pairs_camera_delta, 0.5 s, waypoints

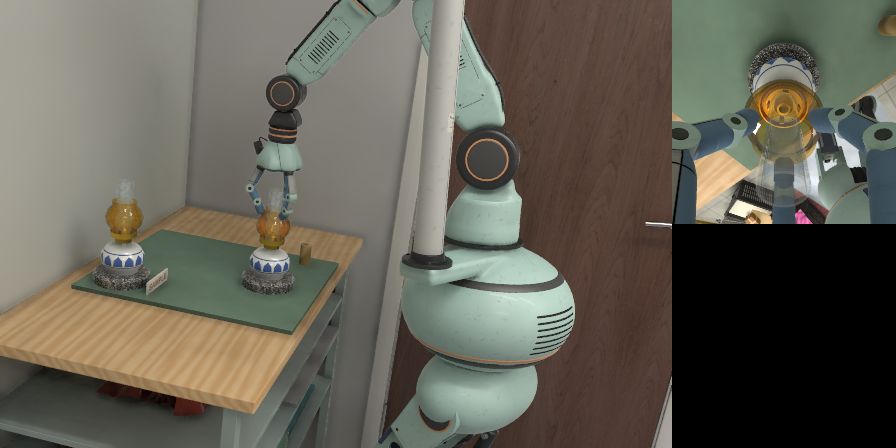R -131 -32 1615, -12 95 29, 99 8 14, 44, tips 0 -30 146, 26 15 146, -27 15 146. Base. Camera 640, 12 -95 -29

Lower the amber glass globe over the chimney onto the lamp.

position x=+0 y=+0 z=+0 grip=+23 thumb thumb_x=+0 thumb_y=-12 thumb_z=+0 index index_x=+10 index_y=+6 index_z=+0 middle middle_x=-10 middle_y=+6 middle_z=+0 | base forward=+0 left=+0 turn_left=+0.0
